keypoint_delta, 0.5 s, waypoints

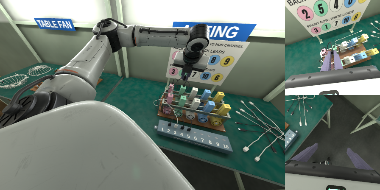R 465 279 -170, 25 97 6, 22 0 -98, 128. L 241 287 467, 26 84 48, 88 1 -48, 11. Base. Head 52 42. Camera 562, 0 67 74, 100 0 0

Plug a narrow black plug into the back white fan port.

R499501499500499501500500501 L602552476488456567504456549 B500500500 E498500
